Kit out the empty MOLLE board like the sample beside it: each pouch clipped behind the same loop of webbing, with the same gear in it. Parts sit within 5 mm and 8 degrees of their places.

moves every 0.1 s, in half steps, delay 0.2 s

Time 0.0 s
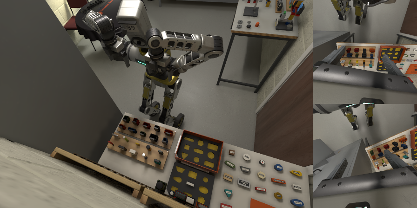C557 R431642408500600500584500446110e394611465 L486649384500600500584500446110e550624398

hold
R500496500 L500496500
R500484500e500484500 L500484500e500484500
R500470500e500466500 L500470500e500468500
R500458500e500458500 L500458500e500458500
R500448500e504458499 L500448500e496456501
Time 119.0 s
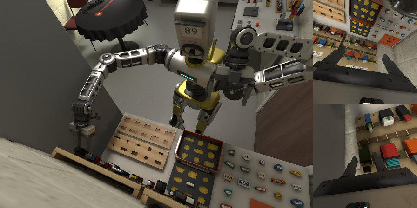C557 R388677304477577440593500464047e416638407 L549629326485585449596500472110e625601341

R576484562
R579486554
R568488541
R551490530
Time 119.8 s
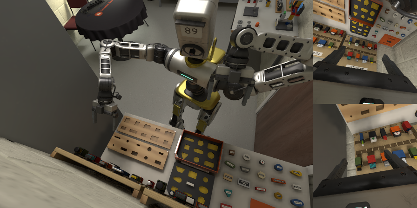C557 R412671327476576440593500463110e414634431 L549629326485585449596500472110e625601340

hold
hold
hold
hold
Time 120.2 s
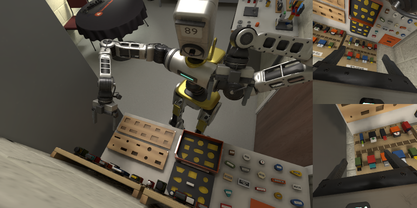C557 R412671327476576440593500464110e414634431 L549629326485585449596500472110e625601341

hold
hold
hold
hold
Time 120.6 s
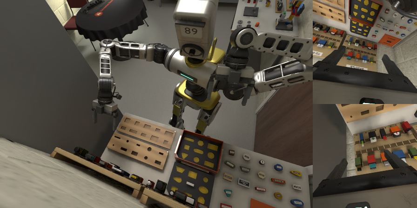C557 R412671327476576440593500464110e414634431 L549629326485585449596500472110e625601341

done
